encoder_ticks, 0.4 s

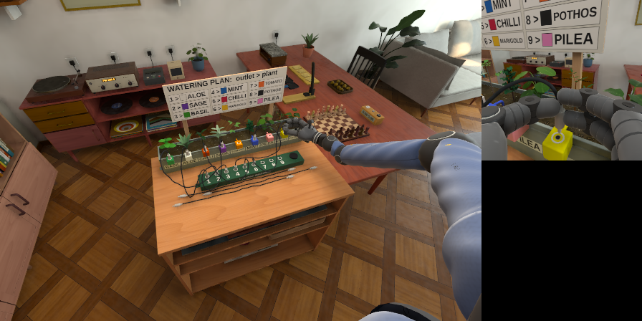R joints 66 44 -117 56 43 17 -170, 1061 -402 180, 81 58 -10, 57 -82 -7, 0, tips 0 -14 158, 15 4 160, -15 12 160. Torso joints 904. Base. Camera 138 -20 920, 68 -9 -73, -14 -99 0
2795,2552,722,2683,2535,2241,114,0,0,-14,158,15,4,160,-15,12,160,904,0,0,2048

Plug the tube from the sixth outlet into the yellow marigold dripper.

2794,2552,722,2684,2534,2238,114,0,0,-7,154,15,-2,156,-15,4,156,904,0,0,2048
